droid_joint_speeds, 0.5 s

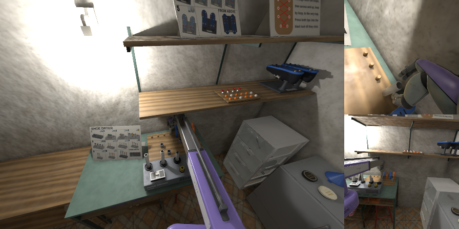R joints -10 83 303 23 -53 -39, 890 220 134, -1 1 -100, 76 65 -1, 45, tips 15 18 122, 24 77 123, 7 78 123, -9 32 79, -18 32 70. Torso joints 708. Base. Camera 44 175 922, 80 2 -60, 3 -100 0

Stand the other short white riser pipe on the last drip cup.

[0.00, -0.01, 0.006, 0.00, 0.03, 0.01, 0.52, 0.000, 0.000, 0.000, 0.000, 0.000, 0.000, 0.000, 0.000, 0.000, 0.000, 0.000, 0.000, 0.000, 0.000, 0.000, 0.000, 0.000, 0.000, 0.000]
